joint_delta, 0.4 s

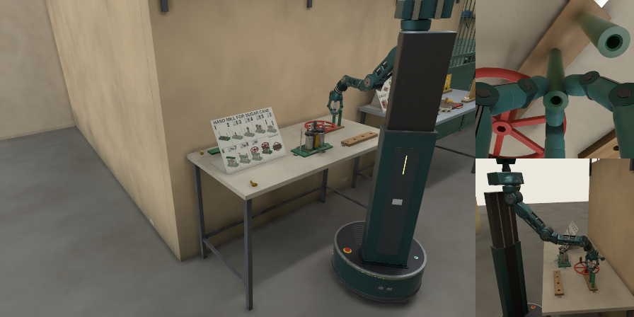R joints -28 37 52 21 -53 146, 558 288 122, 0 0 -100, -58 -81 0, 14, tips 0 -15 151, 14 8 151, -12 7 150. Torso joints 813. Base. Camera -1749 505 797, 89 19 -41, 19 -98 -3

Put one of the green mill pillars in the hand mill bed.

R500495566486443525486t500520489i473485481m525486483 B500500500
